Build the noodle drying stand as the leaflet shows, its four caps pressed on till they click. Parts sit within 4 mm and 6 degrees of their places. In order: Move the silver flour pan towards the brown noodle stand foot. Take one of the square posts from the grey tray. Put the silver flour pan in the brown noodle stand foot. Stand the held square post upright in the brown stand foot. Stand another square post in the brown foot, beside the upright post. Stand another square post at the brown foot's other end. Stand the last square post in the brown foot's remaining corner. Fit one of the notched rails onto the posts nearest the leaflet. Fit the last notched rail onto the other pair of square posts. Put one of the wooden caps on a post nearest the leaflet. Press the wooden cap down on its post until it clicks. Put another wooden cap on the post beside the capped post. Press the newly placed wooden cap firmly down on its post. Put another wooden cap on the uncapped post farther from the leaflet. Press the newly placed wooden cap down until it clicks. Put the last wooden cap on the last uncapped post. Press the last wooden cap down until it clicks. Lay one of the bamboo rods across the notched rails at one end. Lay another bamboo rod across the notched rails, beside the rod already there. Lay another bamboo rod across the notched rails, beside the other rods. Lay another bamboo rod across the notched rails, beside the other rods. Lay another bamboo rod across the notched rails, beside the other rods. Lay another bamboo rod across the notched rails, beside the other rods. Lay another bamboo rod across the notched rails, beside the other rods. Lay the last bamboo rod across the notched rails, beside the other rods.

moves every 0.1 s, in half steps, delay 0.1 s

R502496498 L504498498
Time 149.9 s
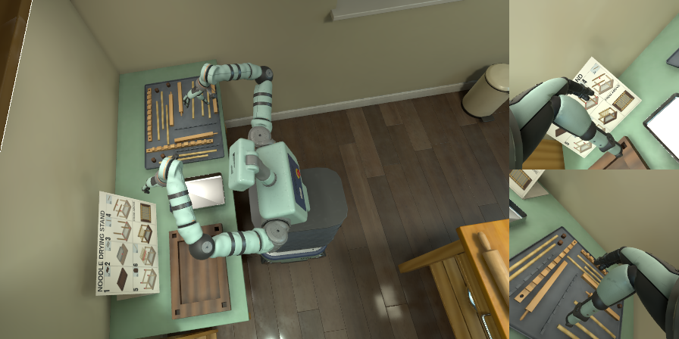C565 R412808475500600500400500490081t513490603i518589604m503590605e492801507 L387790364500600499600500510081t513510603i518411604m503410605e436780304

R504492498e500490498 L504492498
R506482497e512472495 L506480499500500502500e514476501
R508468499500500502500e520452494 L510468499e524454500
R510458499e521436494 L510458497e524446502
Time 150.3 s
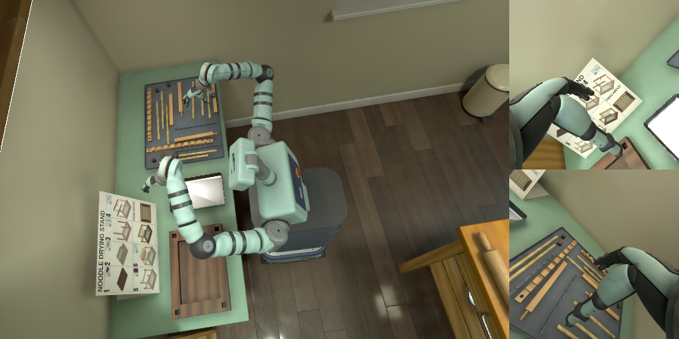C565 R412805475500600500400500490081t513490603i518589604m503590605e493798507 L387788364499600499600501510081t513510603i518411604m503410605e437777304

R508452497500500502500e518430494 L508450497e523444506
R504446498e508432495 L504446498e523446510
R500452498e504442500 L502454498e517452508
R500456498e504446502 L500458498500500502500e515456507
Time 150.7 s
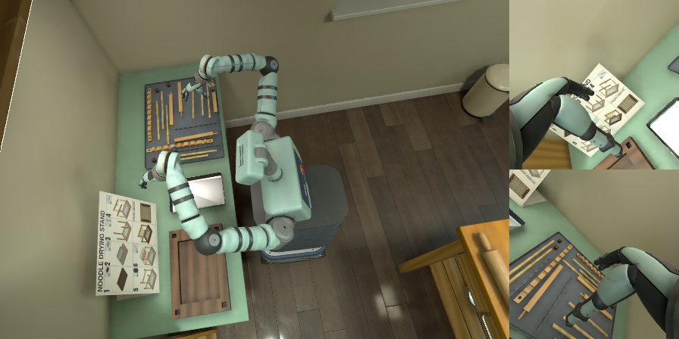C565 R414794475499600500400499490081t513490603i518589604m503590605e498784505 L389777364499600499600501510081t513510603i518411604m503410605e444764305

R502456498e504448502 L500458498e515456507
R502460498e502450502 L504460498e513460507
R504460498e500454502 L504460498e511462507
R502458498e498456504 L502460498e511462509
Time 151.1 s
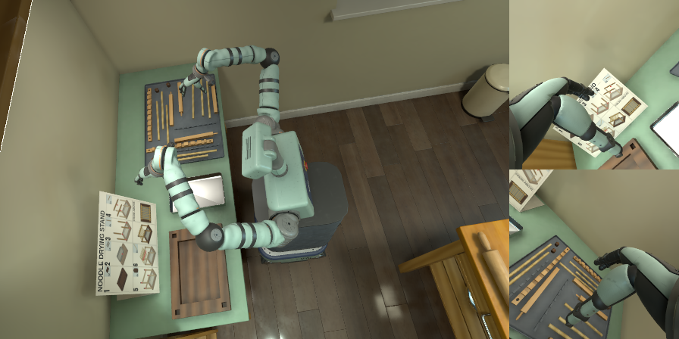C565 R413786475499600500400499490081t513490603i518589604m503590605e499772505 L389768364499600499600501510081t513510603i518411604m503410605e448754306

R500458498e496456504 L502460498e511462509
R502460498e498458504 L502460498e509462509
R502460498e496460504 L502460498e509462509
R502458498e494460505 L502460498e509462509
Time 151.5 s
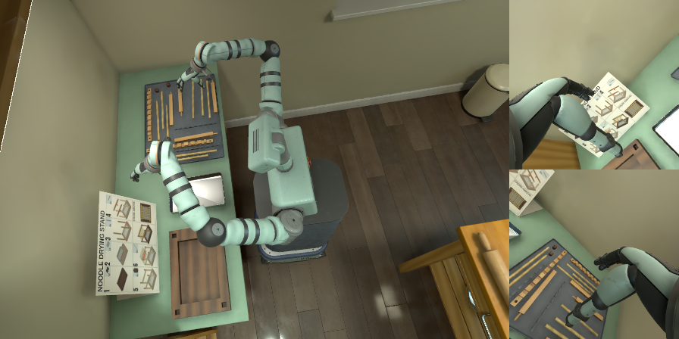C565 R413777475499600500400499490081t513490603i518589604m503590605e499762506 L388759364499600499600501510081t513510603i518411604m503410605e450744308

R502458498e494460505 L502460496e509462509
R502460498e494462505 L502462496e507464509
R502460498e492464505 L502462498e507464511
R500460498e492466505 L500462498e507464511
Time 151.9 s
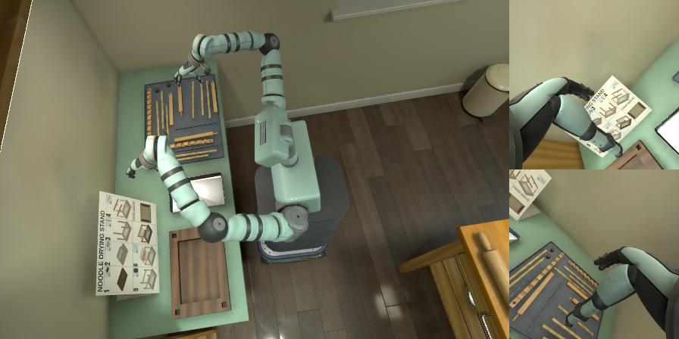C565 R413768475499600500400499490081t513490603i518589604m503590605e499753507 L388751364499600499600501510081t513510603i518411604m503410605e453736309

R500460498500500500500e490468505 L500462496500500500500e505466512
R500462498e488470505 L500462496e505468512
R500464496e492470503 L502466498e503468510
R502474496e496470502 L502476498502500498500e502474504
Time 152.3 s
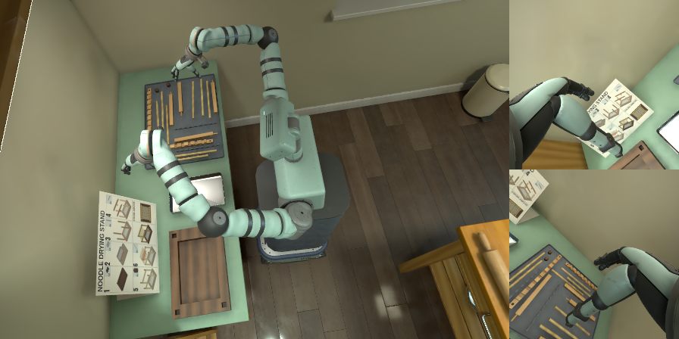C565 R412760475500600500400500490081t513490603i518589604m503590605e497745508 L388743364499600499600501510081t513510603i518411604m503410605e455727311

R502484498e498478502 L500486496e498484504
R502492498500500500500e496492500 L500494496500500500500
R502498498e494502501 L502498498
hold
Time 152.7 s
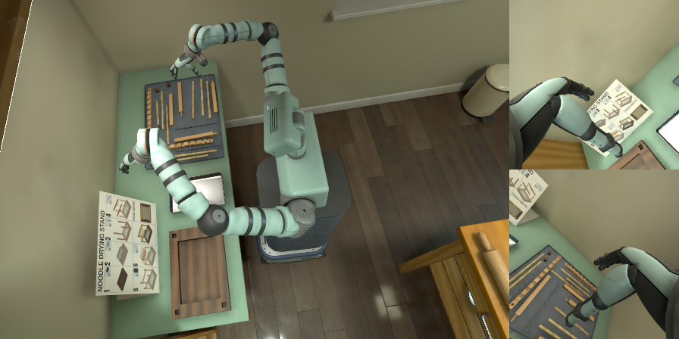C565 R412758475500600500400500490081t513490603i518589604m503590605e497740508 L387741364500600500600500510081t513510603i518411604m503410605e455724311

hold
hold
L510520497499514494500t500496501i500504501m500504500
L512548499499530486500t500490501i500510501m500510500
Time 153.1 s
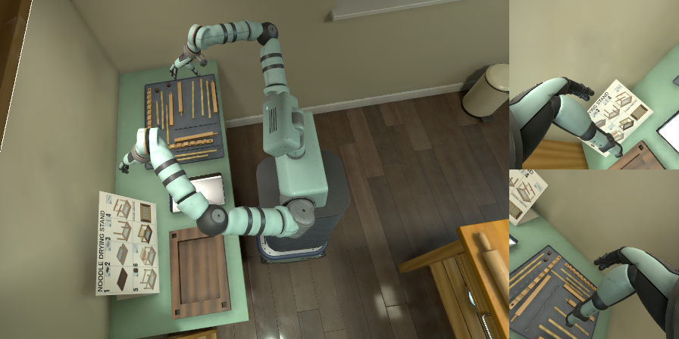C565 R412758475500600500400500490081t513490603i518589604m503590605e497741508 L387742364501600499600499508081t513510603i518411604m503411605e455723311

L514570497500540482500t500489501i500512501m500512500
L514586497502548480500t500487500i500512500m500512500
L516596500504554480500t500489500i500511500m500512500
L520602500506556481500t500489500i500511500m500512500
